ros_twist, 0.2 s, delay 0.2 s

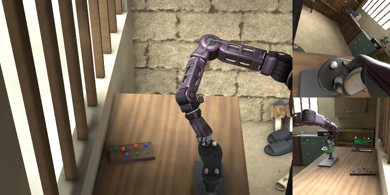R 449 -192 166, -1 0 -100, -9 100 0, 3, tips 12 28 104, 13 51 105, 6 36 55, -8 34 50, -18 33 45. Base. Camera 1427 904 1451, -44 -68 -59, -83 56 -3

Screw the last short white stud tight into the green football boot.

twist: {linear: {x: 0.003, y: 0.002, z: -0.003}, angular: {x: 0.04, y: 0.01, z: -1.51}}
gripper: {position: 0.000}
thumb: {thumb_x: 0.000, thumb_y: 0.000, thumb_z: 0.000}
index: {index_x: 0.000, index_y: 0.000, index_z: 0.000}
middle: {middle_x: 0.000, middle_y: 0.005, middle_z: -0.002}
ring: {ring_x: 0.000, ring_y: 0.004, ring_z: -0.008}
little: {little_x: -0.002, little_y: 0.005, little_z: -0.003}
cmd_vel: {linear: {x: 0.000, y: 0.000}, angular: {z: 0.00}}
